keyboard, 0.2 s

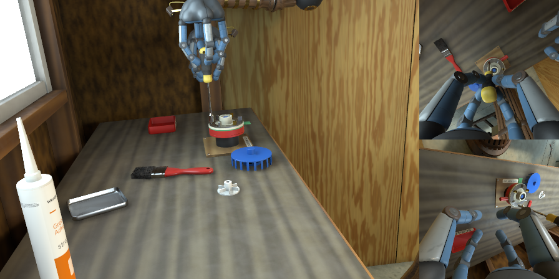R -25 241 1415, 3 91 -42, -65 -31 -69, 53, tips 0 -36 178, 37 0 179, 0 36 179, -36 0 179. L -25 157 1202, 1 100 0, -24 0 97, 26, tips 0 22 177, 23 0 178, 0 -23 177, -24 0 178. Base. Camera 1383, -3 32 95, 100 9 0

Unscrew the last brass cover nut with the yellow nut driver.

L> r3 e1 x15 thumb 0 -1 0 index -1 0 -1 middle 0 2 -1 ring 2 0 -1
